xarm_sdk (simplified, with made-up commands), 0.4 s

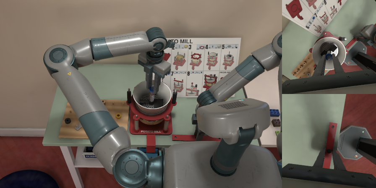R 406 -36 13, 0 0 -100, -100 -1 0, 30. L 515 179 217, 0 0 -100, -63 -78 0, 27. Base. Camera -299 214 1131, 65 1 -76, 3 -100 1
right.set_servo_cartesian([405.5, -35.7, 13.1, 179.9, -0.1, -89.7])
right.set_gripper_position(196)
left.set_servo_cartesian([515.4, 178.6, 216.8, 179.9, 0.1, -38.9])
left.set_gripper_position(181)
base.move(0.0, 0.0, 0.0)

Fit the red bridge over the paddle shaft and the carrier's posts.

right.set_servo_cartesian([405.4, -35.6, 13.4, 179.9, -0.1, -89.7])
right.set_gripper_position(117)
left.set_servo_cartesian([514.7, 178.8, 204.9, 179.9, 0.0, -38.8])
left.set_gripper_position(119)
base.move(0.2, 0.0, 0.0)
